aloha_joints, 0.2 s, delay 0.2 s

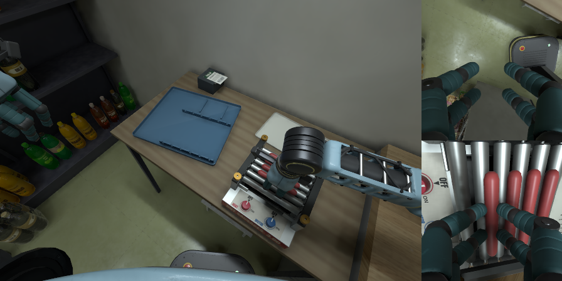R joints 50 50 -67 136 54 -104 107, 354 -164 855, 18 -11 -98, 84 -51 21, 10, tips 19 -13 131, 19 13 130, -19 13 131, -19 -13 131. L joints 109 92 -79 122 -74 115 -64, 330 384 1069, 0 -1 -100, -13 -99 1, 28, tips 19 22 131, 19 -22 131, -19 -22 131, -19 22 131. Torso joints 655. Base. Camera 125 7 1345, 58 5 -81, 8 -100 0
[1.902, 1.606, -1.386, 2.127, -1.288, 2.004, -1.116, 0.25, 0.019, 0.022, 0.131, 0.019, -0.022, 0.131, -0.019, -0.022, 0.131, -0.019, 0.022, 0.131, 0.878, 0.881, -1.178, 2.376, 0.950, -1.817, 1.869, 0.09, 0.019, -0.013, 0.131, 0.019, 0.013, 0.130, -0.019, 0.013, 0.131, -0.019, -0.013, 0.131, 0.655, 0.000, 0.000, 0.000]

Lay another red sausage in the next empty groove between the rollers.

[1.903, 1.605, -1.385, 2.126, -1.287, 2.006, -1.115, 0.25, 0.019, 0.022, 0.131, 0.019, -0.023, 0.131, -0.019, -0.022, 0.131, -0.019, 0.021, 0.131, 0.889, 0.885, -1.206, 2.371, 0.943, -1.797, 1.876, 0.06, 0.019, -0.013, 0.130, 0.019, 0.013, 0.130, -0.019, 0.012, 0.130, -0.019, -0.012, 0.130, 0.654, 0.000, 0.000, 0.000]
